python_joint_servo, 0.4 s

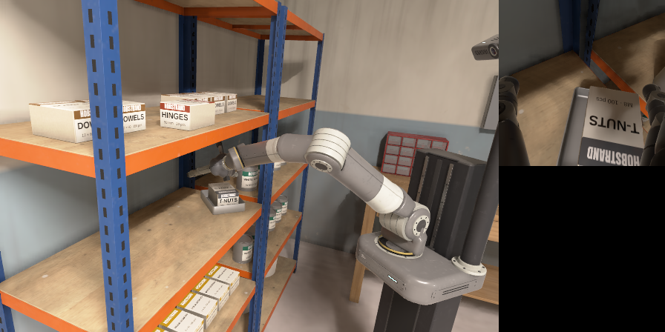R joints -2 52 -68 95 33 9 104, 526 -629 154, 15 -87 -47, -99 -17 0, 152, tips 0 -93 176, 30 120 161, 0 91 178, -30 120 161. Torso joints 732. Camera 903 672 592, -38 -88 -29, -92 38 6
arm.servo_j([-0.039, 0.906, -1.190, 1.656, 0.575, 0.166, 1.821])
arm.gripper.move(0.152)
arm.move_thumb(0.000, -0.093, 0.176)
arm.move_index(0.030, 0.120, 0.161)
arm.move_middle(0.000, 0.091, 0.178)
arm.move_ring(-0.030, 0.120, 0.161)
torso.move(0.732)

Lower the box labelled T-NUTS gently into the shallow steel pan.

arm.servo_j([-0.348, 0.842, -1.359, 1.939, 0.599, 0.123, 1.844])
arm.move_index(0.030, 0.123, 0.158)
arm.move_middle(0.000, 0.091, 0.177)
arm.move_ring(-0.030, 0.125, 0.157)
